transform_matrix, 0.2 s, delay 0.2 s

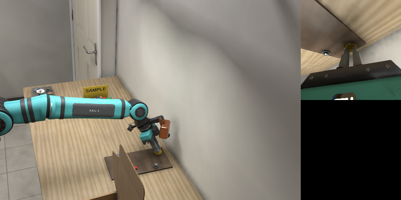R 865 -369 35, 30 -39 -87, 79 61 0, 12. Base. Camera 54 -1130 988, 59 61 -53, 75 -65 8
matrix: -0.529 0.792 0.304 0.865 0.687 0.610 -0.395 -0.369 -0.498 -0.001 -0.867 0.035; gripper: 0.012
base: 0.000 0.000 0.000

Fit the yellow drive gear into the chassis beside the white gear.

matrix: -0.528 0.792 0.305 0.859 0.686 0.610 -0.396 -0.352 -0.500 0.000 -0.866 0.092; gripper: 0.000
